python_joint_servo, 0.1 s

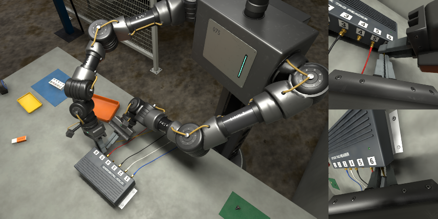R joints 80 22 -103 65 -48 18 -57, 636 -122 896, 5 50 -87, 25 -85 -47, 15. L joints 58 -14 -100 65 -11 -85 -49, 605 -125 898, 87 12 -48, 27 -93 26, 1. Torso joints 806. Base. Camera 668 384 1786, -34 -48 -81, -82 58 0
right.servo_j([1.402, 0.390, -1.795, 1.136, -0.840, 0.314, -0.987])
right.gripper.move(0.015)
left.servo_j([1.021, -0.238, -1.737, 1.128, -0.188, -1.484, -0.857])
left.gripper.move(0.001)
torso.move(0.806)
base.move(0.000, 0.000, 0.000)

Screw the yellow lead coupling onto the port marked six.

right.servo_j([1.514, 0.218, -1.945, 1.219, -1.010, -0.002, -0.818])
right.gripper.move(0.023)
left.servo_j([1.020, -0.237, -1.742, 1.127, -0.186, -1.480, -0.854])
left.gripper.move(0.000)
torso.move(0.808)
